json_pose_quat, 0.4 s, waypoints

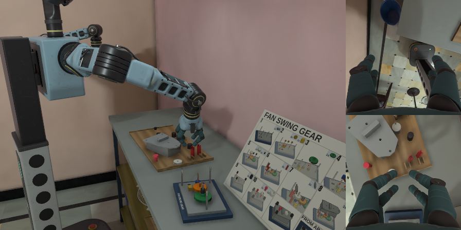R 390 -445 117, 20 36 -91, 87 -50 -1, 23, tips 19 -20 131, 19 19 131, -19 19 131, -19 -19 131. L 342 334 298, 0 0 -100, 0 -100 0, 112, tips 19 66 131, 19 -66 131, -19 -66 131, -19 66 131. Base. Camera -240 -1246 555, 54 78 -31, 82 -57 -1
{"right": {"position": [0.390, -0.445, 0.117], "rotation": [0.107, -0.847, -0.489, -0.178], "gripper": 0.023, "thumb": [0.019, -0.020, 0.131], "index": [0.019, 0.019, 0.131], "middle": [-0.019, 0.019, 0.131], "ring": [-0.019, -0.019, 0.131]}, "left": {"position": [0.342, 0.334, 0.298], "rotation": [0.000, -1.000, 0.000, 0.001], "gripper": 0.112, "thumb": [0.019, 0.066, 0.131], "index": [0.019, -0.066, 0.131], "middle": [-0.019, -0.066, 0.131], "ring": [-0.019, 0.066, 0.131]}, "base": [0.000, 0.000, 0.000]}

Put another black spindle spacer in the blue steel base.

{"right": {"position": [0.446, -0.285, 0.106], "rotation": [0.097, -0.817, -0.552, -0.137], "gripper": 0.024, "ring": [-0.019, -0.020, 0.131]}, "left": {"position": [0.342, 0.334, 0.297]}}
